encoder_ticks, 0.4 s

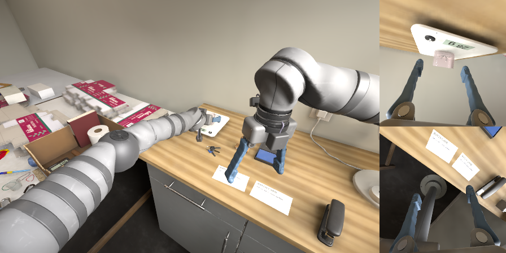R joints 101 40 -81 117 -119 124 20, 425 -136 1091, 0 0 -100, 28 -96 0, 124. L joints 82 -1 -105 34 -138 25 -130, 893 -24 966, 85 -26 -46, 29 96 0, 105. Camera 108 7 1445, 82 7 -57, 8 -100 0
3192,2499,1124,3383,694,3462,2275,124,2986,2035,859,2440,473,2337,565,105

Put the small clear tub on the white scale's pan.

3192,2499,1123,3383,694,3462,2275,124,3077,2202,837,2814,270,2520,739,124
